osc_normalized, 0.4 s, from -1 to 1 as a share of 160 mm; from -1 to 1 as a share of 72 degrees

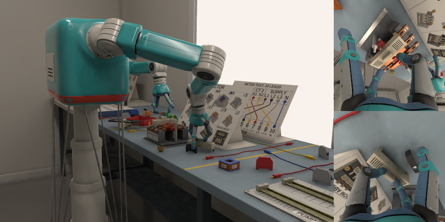R 445 -171 50, 21 14 -97, -55 84 0, 24, tips 0 -18 122, 76 0 121, 0 19 122, -75 0 122. L 384 66 140, 3 -26 -97, 100 5 1, 44, tips 0 29 123, 92 0 112, 0 -28 123, -92 0 112. Base. Camera -297 -1329 381, 44 88 -15, 89 -45 0

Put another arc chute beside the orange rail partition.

[0.000, 0.000, 0.000, 0.000, 0.000, 0.000, 0.85, 0.000, 0.000, 0.000, 0.000, 0.000, 0.000, 0.000, 0.000, 0.000, 0.000, 0.000, 0.000, -0.002, -0.004, -0.154, 0.000, 0.000, 0.000, 0.30, 0.000, 0.000, 0.000, 0.000, 0.000, 0.000, 0.000, 0.000, 0.000, 0.000, 0.000, 0.000, 0.000, 0.000, 0.000]
